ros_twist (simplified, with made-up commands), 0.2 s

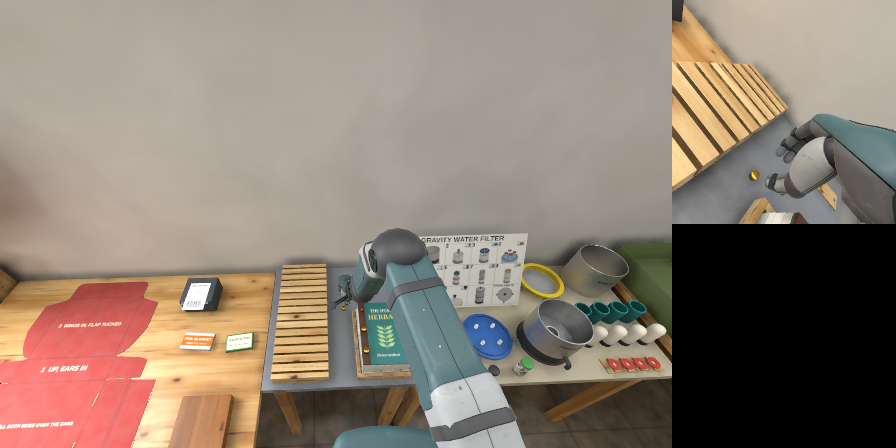R 603 240 90, 0 0 -100, 93 38 0, 28, tips 15 25 125, 21 68 126, 4 69 125. Base. Camera 21 185 1028, 71 11 -70, 15 -99 0

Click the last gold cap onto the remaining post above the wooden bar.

twist: {linear: {x: 0.024, y: 0.011, z: -0.103}, angular: {x: 0.00, y: 0.00, z: 0.00}}
gripper: {position: 0.028}
thumb: {thumb_x: 0.000, thumb_y: 0.000, thumb_z: 0.000}
index: {index_x: 0.000, index_y: 0.000, index_z: 0.000}
middle: {middle_x: 0.000, middle_y: 0.000, middle_z: 0.000}
cmd_vel: {linear: {x: 0.000, y: 0.000}, angular: {z: 0.00}}
